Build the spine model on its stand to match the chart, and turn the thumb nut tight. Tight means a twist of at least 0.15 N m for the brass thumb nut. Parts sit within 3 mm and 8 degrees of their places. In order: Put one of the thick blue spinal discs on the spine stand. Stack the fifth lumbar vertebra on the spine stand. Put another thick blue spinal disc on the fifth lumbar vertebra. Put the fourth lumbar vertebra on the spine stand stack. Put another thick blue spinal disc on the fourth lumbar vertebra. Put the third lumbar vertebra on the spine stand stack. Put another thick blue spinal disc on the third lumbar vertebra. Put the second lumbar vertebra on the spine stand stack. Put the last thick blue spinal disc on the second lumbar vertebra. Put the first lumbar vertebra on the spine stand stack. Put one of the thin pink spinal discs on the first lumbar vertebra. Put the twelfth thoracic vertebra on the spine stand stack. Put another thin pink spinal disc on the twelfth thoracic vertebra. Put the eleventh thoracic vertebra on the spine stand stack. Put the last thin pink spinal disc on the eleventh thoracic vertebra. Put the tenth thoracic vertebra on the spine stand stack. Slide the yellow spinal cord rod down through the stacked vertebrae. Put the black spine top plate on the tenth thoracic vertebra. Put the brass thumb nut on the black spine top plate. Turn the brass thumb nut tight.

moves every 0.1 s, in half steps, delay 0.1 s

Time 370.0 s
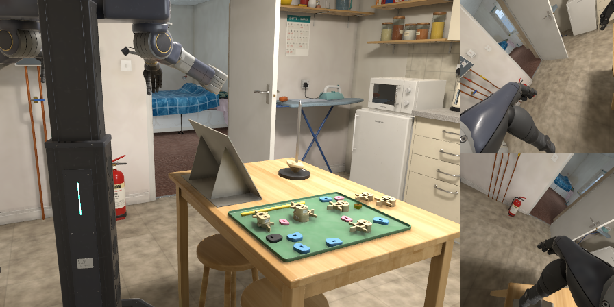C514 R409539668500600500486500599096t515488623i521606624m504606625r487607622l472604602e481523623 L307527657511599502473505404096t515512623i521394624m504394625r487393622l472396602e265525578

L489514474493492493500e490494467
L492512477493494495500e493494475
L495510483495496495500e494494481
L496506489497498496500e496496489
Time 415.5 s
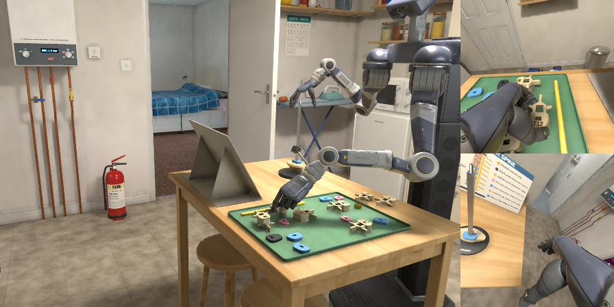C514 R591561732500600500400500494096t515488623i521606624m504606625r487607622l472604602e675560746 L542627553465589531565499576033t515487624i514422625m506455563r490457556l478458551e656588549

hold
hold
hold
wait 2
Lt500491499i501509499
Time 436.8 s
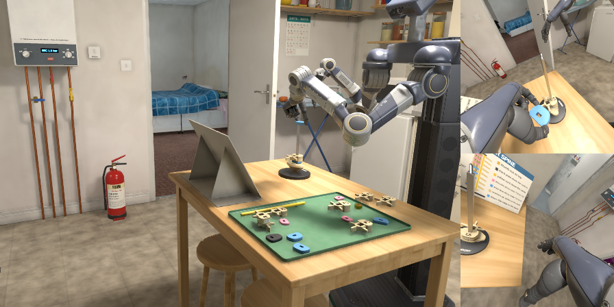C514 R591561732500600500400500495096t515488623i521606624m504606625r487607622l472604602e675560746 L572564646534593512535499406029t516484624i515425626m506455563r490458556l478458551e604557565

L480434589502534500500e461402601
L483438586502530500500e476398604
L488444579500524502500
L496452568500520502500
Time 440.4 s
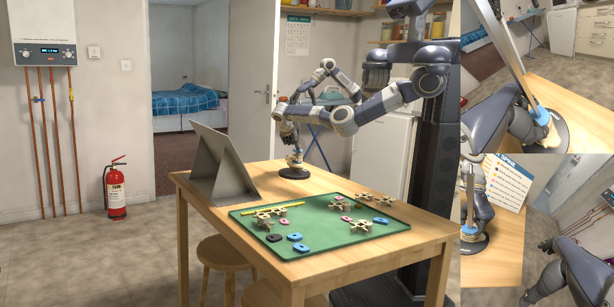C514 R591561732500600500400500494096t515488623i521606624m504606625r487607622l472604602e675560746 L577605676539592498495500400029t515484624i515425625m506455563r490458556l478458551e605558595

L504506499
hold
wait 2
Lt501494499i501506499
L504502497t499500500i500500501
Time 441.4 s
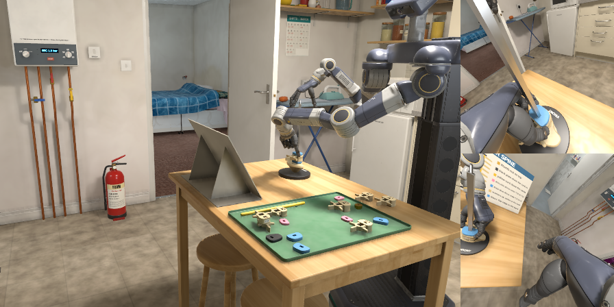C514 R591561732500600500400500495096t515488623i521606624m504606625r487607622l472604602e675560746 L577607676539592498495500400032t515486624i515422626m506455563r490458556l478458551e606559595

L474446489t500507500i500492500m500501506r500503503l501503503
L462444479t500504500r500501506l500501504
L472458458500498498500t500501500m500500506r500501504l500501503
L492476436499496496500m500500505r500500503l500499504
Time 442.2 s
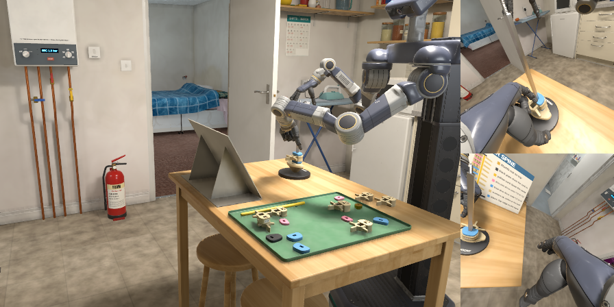C514 R591561732500600500400500494096t515488623i521606624m504606625r487607622l472604602e675560746 L576595654541591501501501400043t515493624i515414625m506456574r490460563l479461559e605561578

L577510409499490494500r500500502
L580510412499490492500r500500502e581558432
L584512414501490492500e589554443
L586514413501490492500
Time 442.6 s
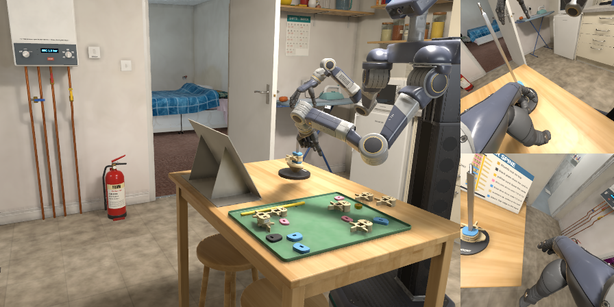C514 R591561732500600500400500495096t515488623i521606624m504606625r487607622l472604602e675560746 L593597635545589504509500400043t515493624i515414625m506456574r490460566l479461559e621576560

L586516413501490492500
L585518418499490492500
L577518429499492492500
L568516439499494492500
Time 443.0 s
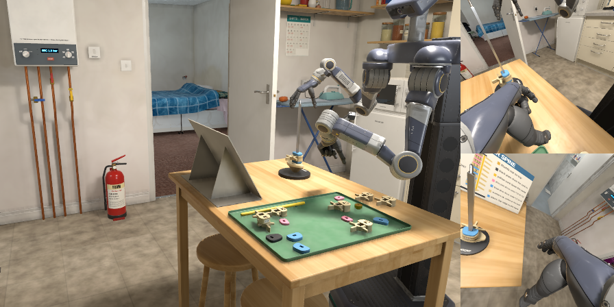C514 R591561732500600500400500494096t515488623i521606624m504606625r487607622l472604602e675560746 L611600617549587509518501402043t515493624i515414625m506456574r490460566l479461559e647589555

L561514444499496494500e582520538
L551514454499496496500e564508515
L540512464499496496500e549500489
L537512467499498496500e543494478
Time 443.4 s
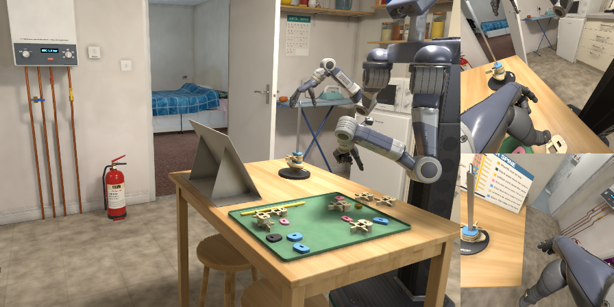C514 R591561732500600500400500494096t515488623i521606624m504606625r487607622l472604602e675560746 L623603606551585512523500403043t515493624i515414625m506456574r490460566l479461559e666593563

L537512467499498496500e543492478
L537512467502496498500e547488467
L542514464502496498500e555476445
L548518461e559452410
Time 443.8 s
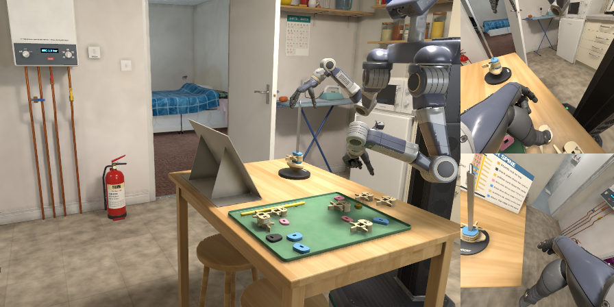C514 R591561732500600500400500494096t515488623i521606624m504606625r487607622l472604602e675560746 L631606599552584514525500403043t515493624i515414625m506456574r490460566l479461559e676592557

L550518460501496496500e557424376
L551522458501494496500e551396365
L555532453502494498500e542376374
L555540453502496498500e531382405
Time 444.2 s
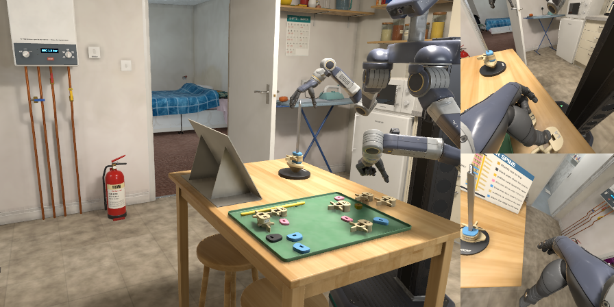C514 R591561732500600500400500494096t515488623i521606624m504606625r487607622l472604602e675560746 L642610591554583516528500404043t515493624i515414625m506456574r490460566l479461559e689576533

L539540467500496498500e515424448
L521534484e504464477
L509518494e498486490
L502504498500500500500
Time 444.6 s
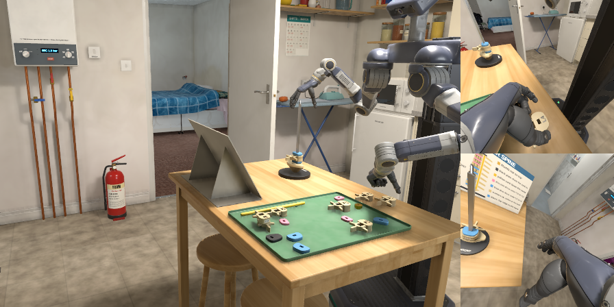C514 R591561732500600500400500495096t515488623i521606624m504606625r487607622l472604602e675560746 L649618585555582517530499405043t515493624i515414625m506456574r490460566l479461559e693558519

hold
hold
L502500500
hold
L500500500
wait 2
L502504500
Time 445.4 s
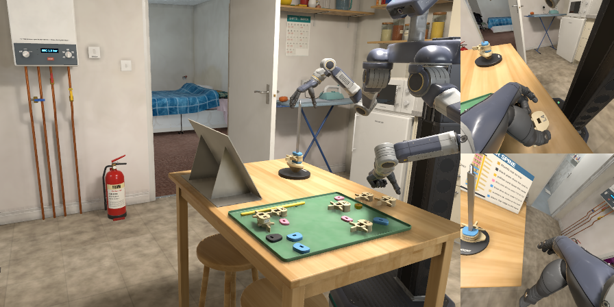C514 R591561732500600500400500494096t515488623i521606624m504606625r487607622l472604602e675560746 L649618585555582517530500405043t515493624i515414625m506456574r490460566l479461559e693558518

L500520500e486498492
L496536501e473496487
L496542499e469494485
L498540498502500502500e471492487
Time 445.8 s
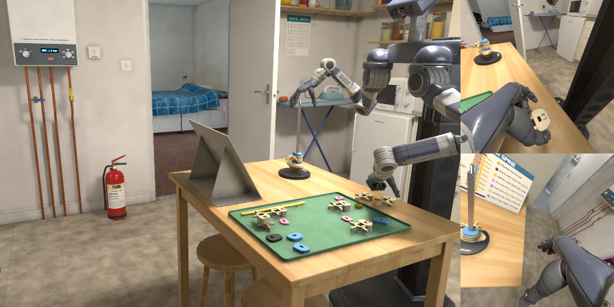C514 R591561732500600500400500494096t515488623i521606624m504606625r487607622l472604602e675560746 L649623585555582517530499405043t515493624i515414625m506456574r490460566l479461559e690557517

L500530500e478492490
L502518500e484494493
L502508500
hold
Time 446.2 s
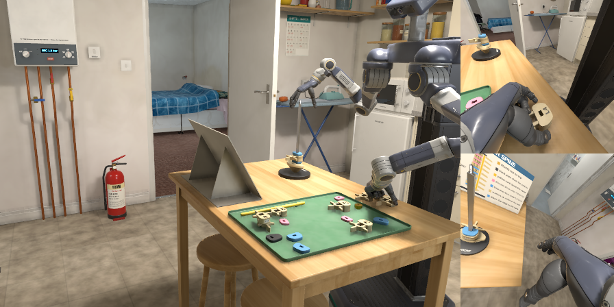C514 R591561732500600500400500494096t515488623i521606624m504606625r487607622l472604602e675560746 L648630585555582518530501405043t515493624i515414625m506456574r490460566l479461559e684556515

L502500500
hold
Lt500496500i500504500
Lt500495500i500505500
L502502500t500495500
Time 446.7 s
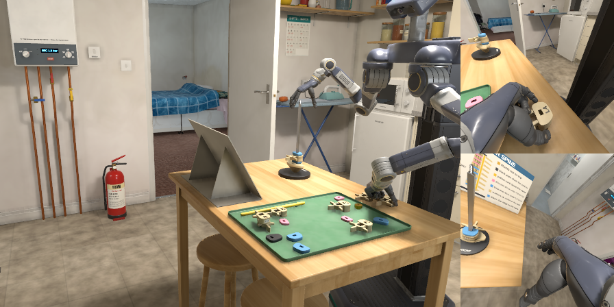C514 R591561732500600500400500494096t515488623i521606624m504606625r487607622l472604602e675560746 L648630585555582518530501405040t515491624i515416625m506456574r490460566l479461559e684556515

Lt500496500i500505500
Lt500496500i500505500
Li500505500
Lt500501500i499500500
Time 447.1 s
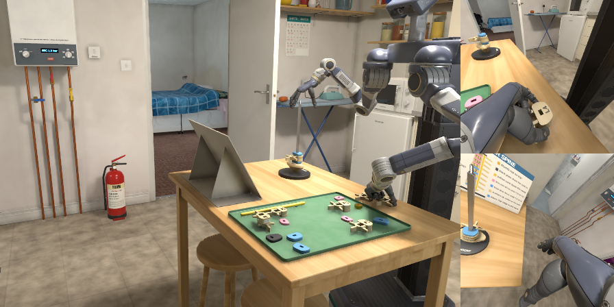C514 R591561732500600500400500494096t515488623i521606624m504606625r487607622l472604602e675560746 L648630585555582518530501405033t515487624i515422626m506456574r490460566l479461559e684556515

Lt500495500i500506500m500500499r500500499
Lt500488499i501512498m500500497r500500497l500500498
Lt501482498i502517497l501500497
Lm500500497r500500497
Lt501480497i502517497m500500497r500500497l501499497
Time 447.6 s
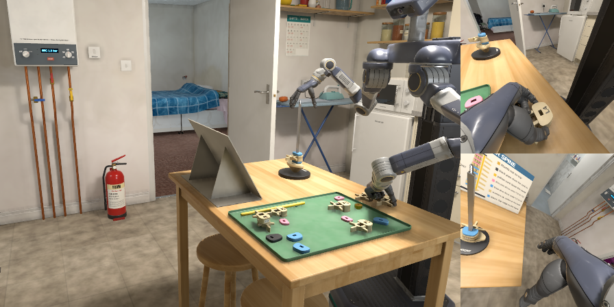C514 R591561732500600500400500494096t515488623i521606624m504606625r487607622l472604602e675560746 L648630585555582518530501405031t515486624i515424625m506456572r490460564l479461558e684556515

L500496500m500500497r500500497
L500476500m500500497r500500497l500500498
L498454502m500500497r500500497l500500498
L490430512
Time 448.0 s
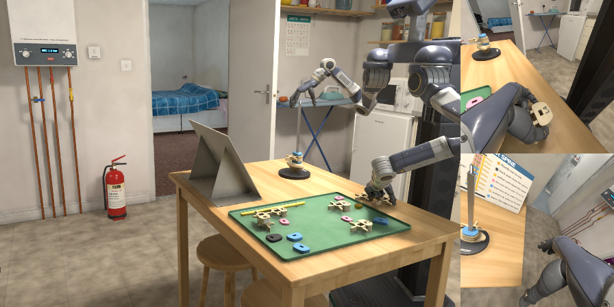C514 R591561732500600500400500494096t515488623i521606624m504606625r487607622l472604602e675560746 L648628585555582518530501405030t515485624i515424625m506456568r490460560l479460555e684555514

L478412524i502518497m500500497r500499498l500499498
L464408537
L452412549t502481497m500500497r500499498l500499498e430496486
L444418559e409502492
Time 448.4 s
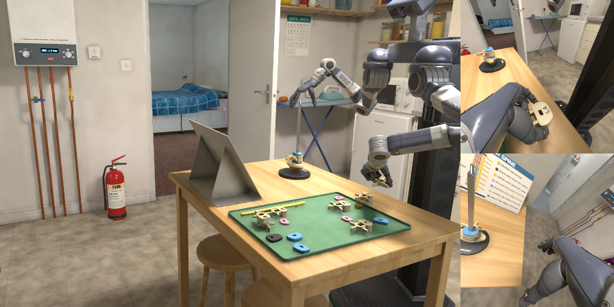C514 R591561732500600500400500494096t515488623i521606624m504606625r487607622l472604602e675560746 L643610590554582518530500405030t515485624i515423626m506456565r490460558l479460552e680551511

L438424564e396506501
L437430566m500499499r499498499l500499499
L435434567500498500500
L433438569
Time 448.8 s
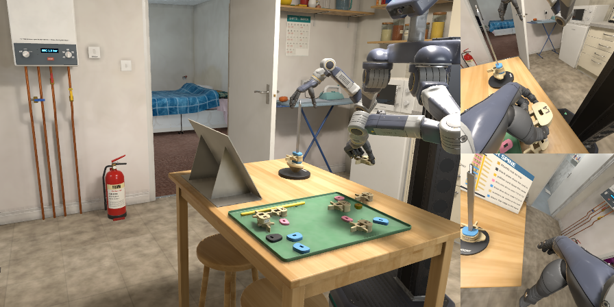C514 R591561732500600500400500494096t515488623i521606624m504606625r487607622l472604602e675560746 L629593604555582517530500405031t515485624i515423626m506456563r490459556l478459551e657552511

L434440571e383482538
L432442571e386472545
L430442572e394470554
L430444572e403468560
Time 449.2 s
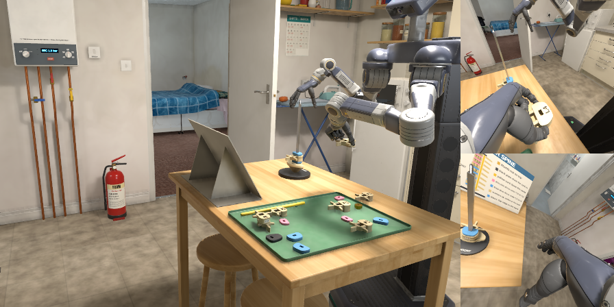C514 R591561732500600500400500494096t515488623i521606624m504606625r487607622l472604602e675560746 L613580619555582517530500405031t515485624i515423626m506455563r490458556l478458550e631548519

L430446572e412464565
L430446572e421464571
L430446572e430464576
L430448572e437460581
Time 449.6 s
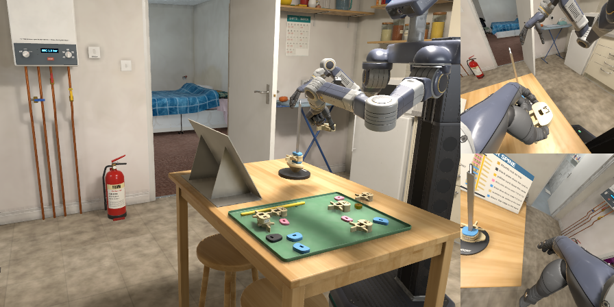C514 R591561732500600500400500494096t515488623i521606624m504606625r487607622l472604602e675560746 L597567636555582517530500405031t515485624i515423626m506455563r490458556l478458550e610540534

L430448572e444458585
L430446574e453460590
L430448574e461458597
L432448573e468452603
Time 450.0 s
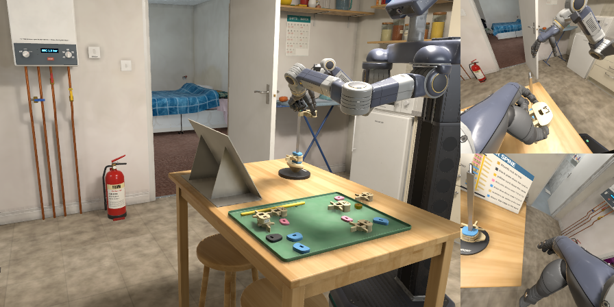C514 R591561732500600500400500494096t515488623i521606624m504606625r487607622l472604602e675560746 L580555653555582517530500405031t515485624i515423626m506455563r490458556l478458550e598531553

L434446571
L441448568
L452454562
L476466547
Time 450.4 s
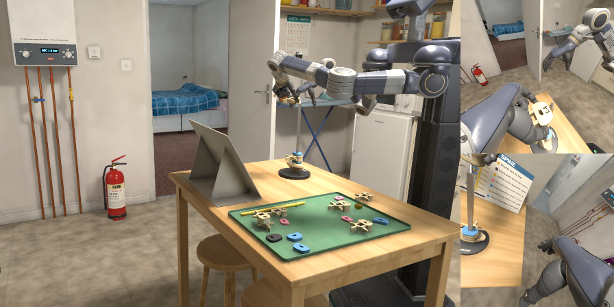C514 R591561732500600500400500495096t515488623i521606624m504606625r487607622l472604602e675560746 L566544669555582517530500405031t515485624i515423626m506455563r490458556l478458550e593520578

L499480531
L516494511
L526502499
L519504494
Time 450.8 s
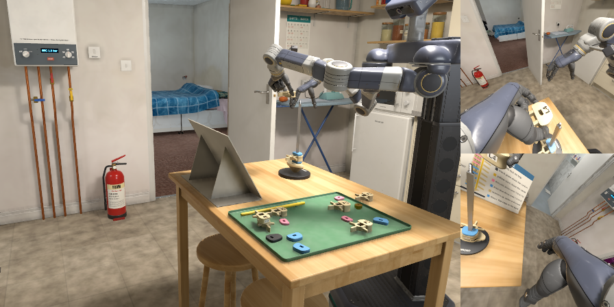C514 R591561733500600500400500495096t515488623i521606624m504606625r487607622l472604602e675560746 L564539678554582517530500405031t515485624i515423626m506455563r490458556l478458550e593517588

hold
hold
hold
L504498497
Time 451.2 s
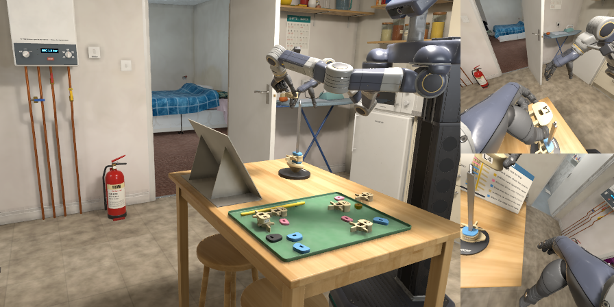C514 R591561732500600500400500494096t515488623i521606624m504606625r487607622l472604602e675560746 L566540677554582518531500405031t515485624i515423626m506455563r490458556l478458550e593518586

hold
L513498494
L529500493e498502476
L537502491e498502468
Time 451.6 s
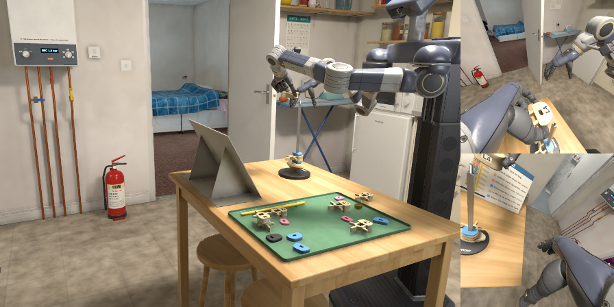C514 R591561732500600500400500494096t515488623i521606624m504606625r487607622l472604602e675560746 L567540677554582518531500405031t515485624i515423626m506455563r490458556l478458550e593518584

L539502491
L531502492498500500500
L519500494
L510502498
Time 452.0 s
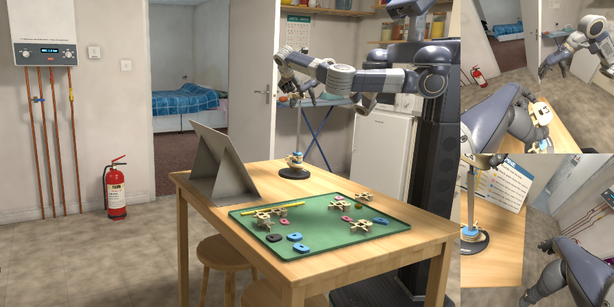C514 R591561732500600500400500494096t515488623i521606624m504606625r487607622l472604602e675560746 L574541676554582517531500405031t515485624i515423626m506455563r490458556l478458550e593519578

L504508497
L502514498t503481497r500499500
L504518497
L504520497
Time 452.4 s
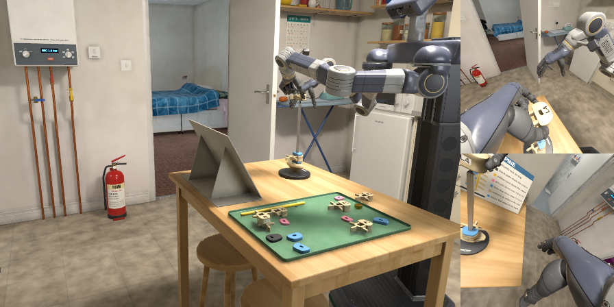C514 R591561732500600500400500494096t515488623i521606624m504606625r487607622l472604602e675560746 L575543676554582517531499405031t515485624i515423626m506455563r490457556l478458550e593520577

L502524498
L504532497
L504544497e501520496
L504562497e503526493
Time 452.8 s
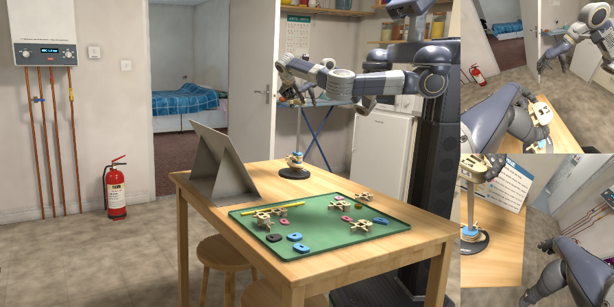C514 R591561732500600500400500494096t515488623i521606624m504606625r487607622l472604602e675560746 L575548676554582517531499405031t516485624i515423626m506455563r490457556l478458550e593524576

L504578497
L504588497
L504592499
L504592499e509544504
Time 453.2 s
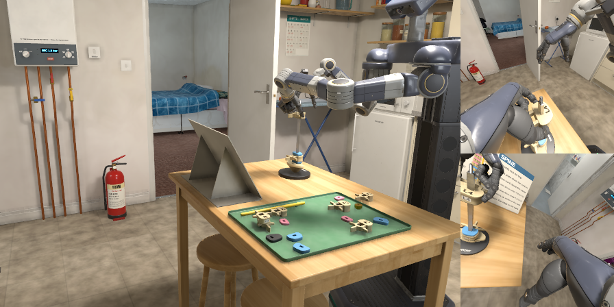C514 R591561732500600500400500494096t515488623i521606624m504606625r487607622l472604602e675560746 L575565676554582517531499405031t516485624i515423626m506455563r490457556l478458550e594532575

L504592499
L504592499
L504592499
L504582497e515538514
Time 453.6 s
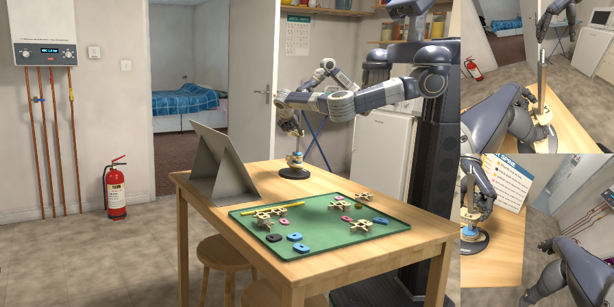C514 R591561732500600500400500494096t515488623i521606624m504606625r487607622l472604602e675560746 L575586676554582517531499405031t516485624i515423626m506455563r490457556l478458550e596543577

L504568499e512526512
L504548499
L504526497
L504510499
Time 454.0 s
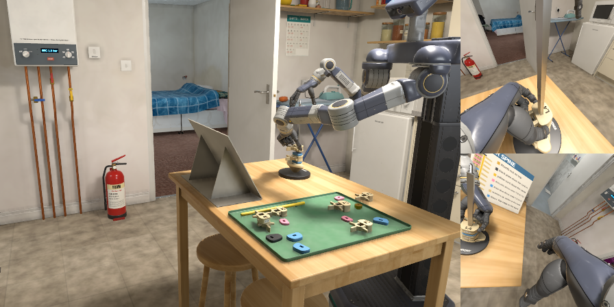C514 R591561732500600500400500495096t515488623i521606624m504606625r487607622l472604602e675560746 L575602676554582517531499405031t515485624i515423626m506455563r490457556l478458550e599550580

L504502499
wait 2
L504500499t501486498i501514498
Lt500495500i500505500
Lt500501500i500499500
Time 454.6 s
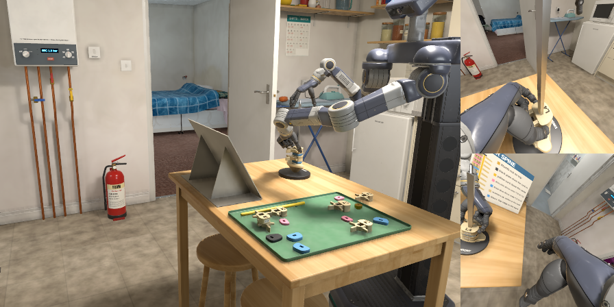C514 R591561732500600500400500494096t515488623i521606624m504606625r487607622l472604602e675560746 L575603676554582517531500405032t515486625i515422626m506455563r490457556l478458550e599551580

L502494498t500502500i500498500
L497478496t500503500i500497500
L490460490t500504500i500496500
L480458471t500507500i500492500m500501505r500502503l500502504
L476468447t500505500i500494500m500501506r500503504l500501503
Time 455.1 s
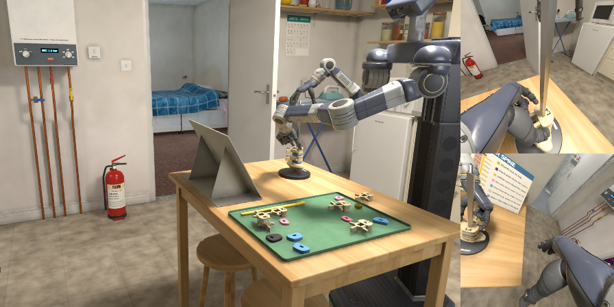C514 R591561733500600500400500495096t515488623i521606624m504606625r487607622l472604602e675560746 L573598674554582517531499405037t515489625i515418626m506455563r490457556l478458551e598549579

L487484419500498502500m500500506r500501505l501502506e502494433
L502494398501496504500m500500506r500501503l501501502e513502404
L518502387499496504500m500500506l501502503e527512393
L530506385499496504500r500500502l501501503e540516393
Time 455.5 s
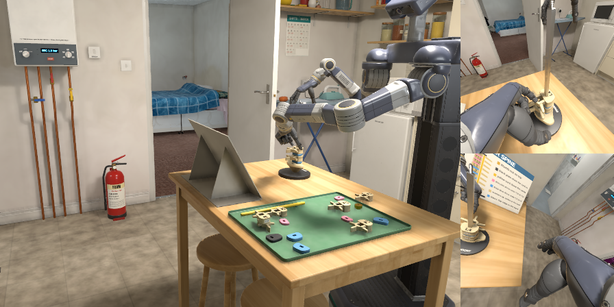C514 R591561732500600500400500494096t515488623i521606624m504606625r487607622l472604602e675560746 L571595655552584518533500406044t515493625i515413626m506456571r490459561l479461556e599548564

L536508388499496504500r500500502e550516397
L541510389497496505500r500500502e560514404
L545512390497496505500r500500502l500500501e569512410
L547512390497494505500r500500502e578510415
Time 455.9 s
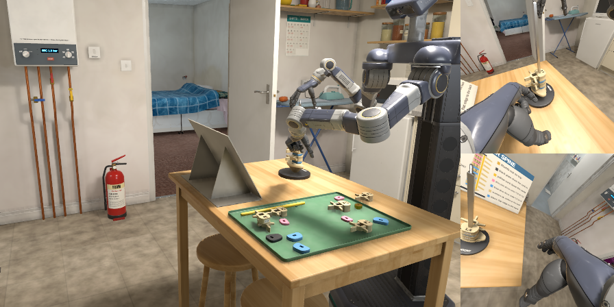C514 R591561732500600500400500494096t515488623i521606624m504606625r487607622l472604602e675560746 L579598631548586519536500407044t515494625i515413626m506456574r490460564l479462558e611551540

L547514392497494505500r500500502l500499501e586510423
L550514393497496505500e591508431
L552514393497496505500e597504440
L554516393497494505500e602500447
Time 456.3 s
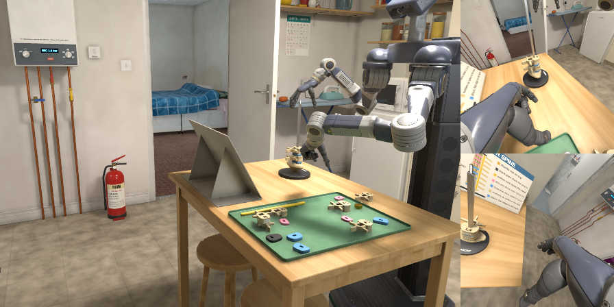C514 R591561732500600500400500494096t515488623i521606624m504606625r487607622l472604602e675560746 L590601607543588519541500409044t515493625i515413626m506456574r490460566l479461559e631554522

L554516395497494505500e606498456
L554518397497496505500e606496467
L554518397497496505500e606494477
L556518396497494505500e605490485
